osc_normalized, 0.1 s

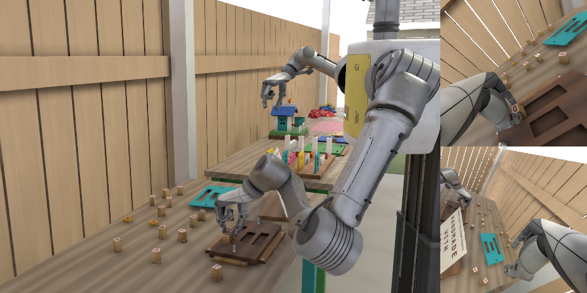R 298 -553 349, 18 10 -98, 85 48 21, 25, tips 14 22 134, 17 79 135, 7 47 80, -11 44 72. L 463 7 55, 9 -3 -100, -93 37 -9, 7, tips 16 -32 134, 17 -64 135, 7 -49 68, -11 -47 60. Base. Camera 448 1145 543, 3 -98 -21, -100 -3 -1

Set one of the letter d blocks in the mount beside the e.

[0.000, 0.000, 0.000, 0.000, 0.000, 0.000, 0.53, 0.000, 0.000, 0.000, 0.000, 0.000, 0.000, 0.000, 0.000, 0.000, 0.000, 0.000, 0.000, -0.008, 0.003, -0.002, 0.000, 0.000, 0.000, 1.00, 0.000, 0.000, 0.000, 0.000, 0.000, 0.000, 0.000, 0.000, 0.000, 0.000, 0.000, 0.000, 0.000, 0.000, 0.000]
